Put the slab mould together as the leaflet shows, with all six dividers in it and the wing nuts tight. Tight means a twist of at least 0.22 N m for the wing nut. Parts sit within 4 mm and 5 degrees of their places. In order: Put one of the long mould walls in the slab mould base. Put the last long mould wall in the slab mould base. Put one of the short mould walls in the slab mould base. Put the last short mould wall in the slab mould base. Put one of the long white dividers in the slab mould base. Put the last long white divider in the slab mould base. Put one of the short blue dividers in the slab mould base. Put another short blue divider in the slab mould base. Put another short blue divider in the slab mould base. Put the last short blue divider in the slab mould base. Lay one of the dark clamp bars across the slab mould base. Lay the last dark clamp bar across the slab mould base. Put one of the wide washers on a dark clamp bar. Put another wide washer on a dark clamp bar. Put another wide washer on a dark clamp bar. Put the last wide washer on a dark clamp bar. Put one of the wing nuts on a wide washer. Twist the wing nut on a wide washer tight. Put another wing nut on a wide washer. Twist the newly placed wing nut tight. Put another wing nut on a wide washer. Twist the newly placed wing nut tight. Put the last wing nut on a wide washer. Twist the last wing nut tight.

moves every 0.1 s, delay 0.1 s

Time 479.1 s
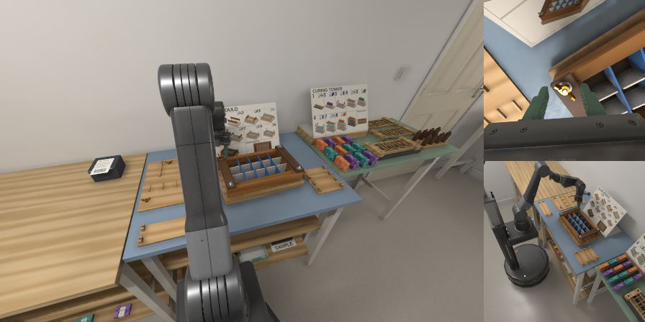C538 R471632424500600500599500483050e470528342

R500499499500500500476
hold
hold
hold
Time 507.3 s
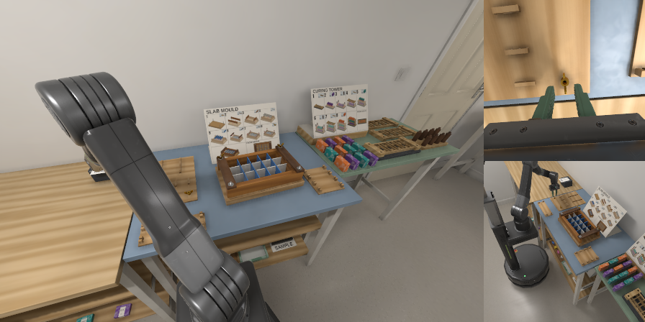C538 R391649378500600500525500403031e434529322

R502520499
R502514499
R501507499500500501500
hold
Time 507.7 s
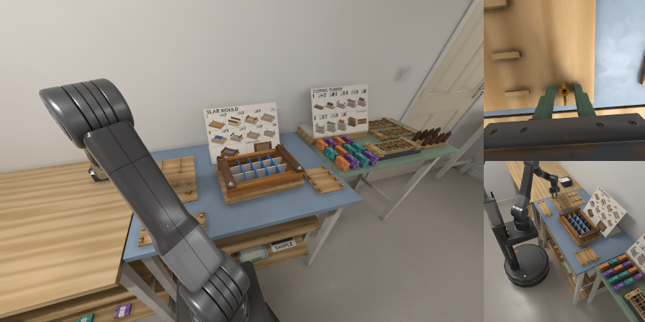C538 R392657377500600500525500403031e431532325

hold
R501499499500500500470
hold
hold
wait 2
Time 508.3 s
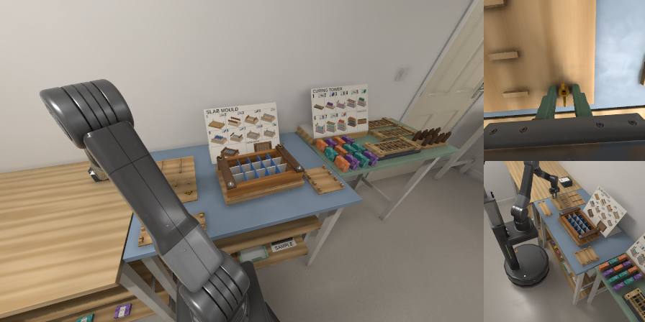C538 R392657377500600500525500403015e430533325

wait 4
R502499500
R503499500
hold
hold
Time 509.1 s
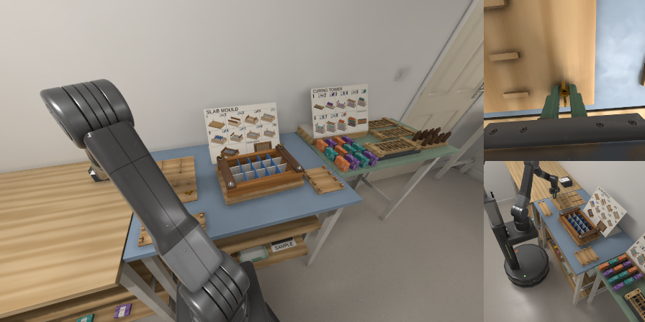C538 R392658377500600500525500403015e431532325

hold
R501490499
R502480500
R505468499500499500500
R508461500500497500500
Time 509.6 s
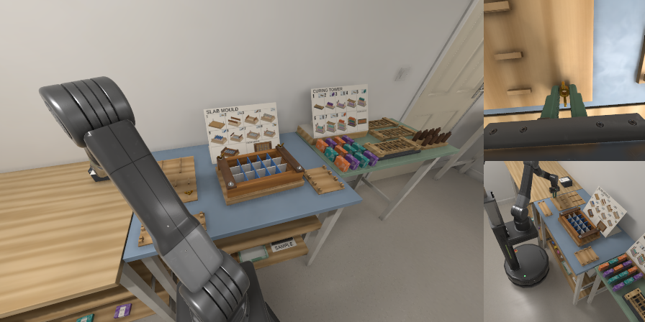C538 R392653377500600500525500403015e433531324

R514459500500494500500
R521461500500492500500
R529466500500489500500
R535472500500486500500
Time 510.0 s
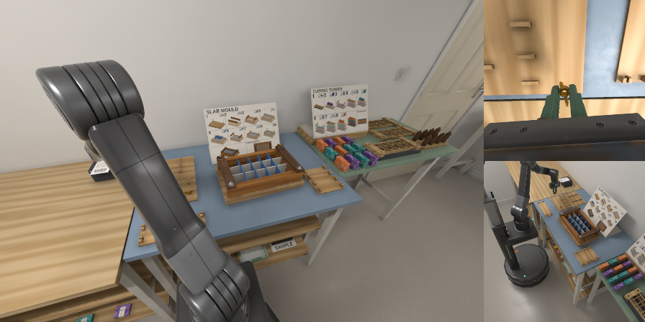C538 R398636378500600500533500406015e443523317

R539479501500484500500
R542485501500483499500
R544491501500483499500
R545495501500482500500
